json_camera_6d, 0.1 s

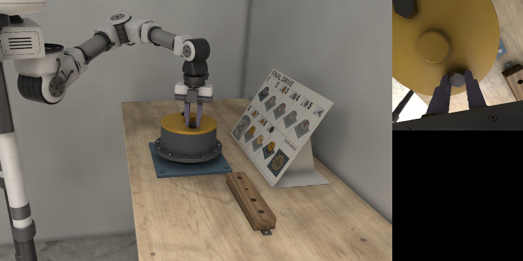R -10 -26 1185, -4 93 38, 99 9 -10, 23. Base. Camera 574, 4 -93 -37
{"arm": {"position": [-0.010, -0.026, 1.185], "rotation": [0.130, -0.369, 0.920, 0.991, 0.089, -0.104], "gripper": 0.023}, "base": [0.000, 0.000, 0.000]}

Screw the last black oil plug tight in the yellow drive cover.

{"arm": {"position": [-0.010, -0.026, 1.185], "rotation": [0.241, -0.357, 0.902, 0.970, 0.130, -0.208], "gripper": 0.013}, "base": [0.000, 0.000, 0.000]}
